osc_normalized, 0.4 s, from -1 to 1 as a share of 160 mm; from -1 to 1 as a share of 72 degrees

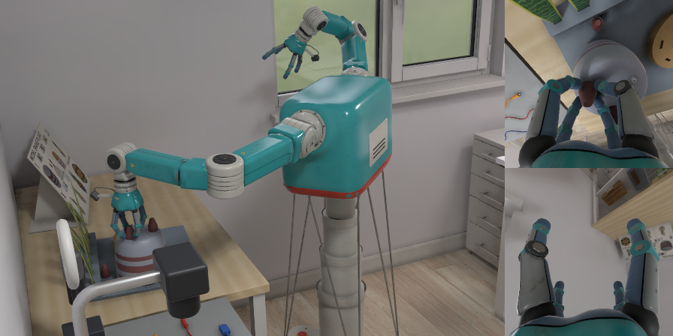R 329 -278 434, 65 1 -76, 53 72 46, 126, tips 0 -73 123, 72 0 123, 0 72 123, -72 0 123. L 372 621 157, 1 1 -100, 91 -40 0, 25, tips 0 19 123, 22 0 123, 0 -19 123, -17 0 123. Base. Camera -674 1853 920, 44 -82 -35, -89 -46 -5

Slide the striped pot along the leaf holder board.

[0.000, 0.000, 0.000, 0.000, 0.000, 0.000, -1.00, 0.000, 0.000, 0.000, 0.000, 0.000, 0.000, 0.000, 0.000, 0.000, 0.000, 0.000, 0.000, 0.003, -0.003, -0.023, 0.000, 0.000, 0.000, 0.92, 0.000, -0.083, -0.037, -0.108, 0.000, -0.047, 0.000, 0.119, -0.052, 0.092, 0.000, -0.056, 0.000, 0.000, 0.000]
